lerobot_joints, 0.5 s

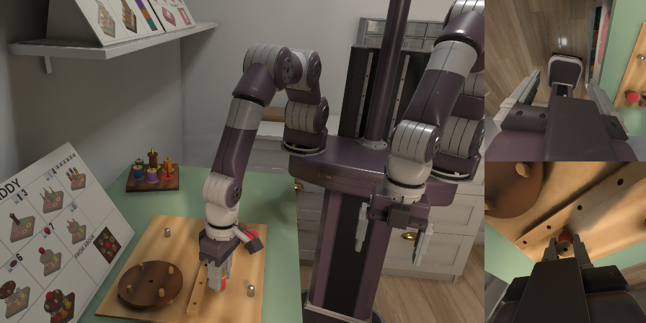R joints 11 35 34 82 -1 29 86, 469 -271 816, 1 -1 -100, -99 11 -1, 31. L joints -21 16 23 101 0 41 21, 410 55 955, 0 0 -100, 0 -100 0, 94. Torso joints 683. Base. Camera 1037 -24 1377, -86 -31 -41, -36 93 4
{"right_j1.pos": 11.1, "right_j2.pos": 34.9, "right_j3.pos": 34.5, "right_j4.pos": 81.6, "right_j5.pos": -0.6, "right_j6.pos": 28.6, "right_j7.pos": 85.8, "right_grip.pos": 33, "left_j1.pos": -20.9, "left_j2.pos": 16.0, "left_j3.pos": 22.7, "left_j4.pos": 100.5, "left_j5.pos": 0.0, "left_j6.pos": 40.8, "left_j7.pos": 20.9, "left_grip.pos": 100, "t1.pos": 683.5, "forward.pos": 0.0, "left.pos": 0.0, "turn_left.pos": 0.0}

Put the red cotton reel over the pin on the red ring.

{"right_j1.pos": 11.4, "right_j2.pos": 33.6, "right_j3.pos": 34.4, "right_j4.pos": 82.5, "right_j5.pos": -0.4, "right_j6.pos": 29.2, "right_j7.pos": 85.3, "right_grip.pos": 0, "left_j1.pos": -20.9, "left_j2.pos": 16.0, "left_j3.pos": 22.7, "left_j4.pos": 100.6, "left_j5.pos": 0.0, "left_j6.pos": 40.8, "left_j7.pos": 20.9, "left_grip.pos": 100, "t1.pos": 683.5, "forward.pos": 0.0, "left.pos": 0.0, "turn_left.pos": 0.0}
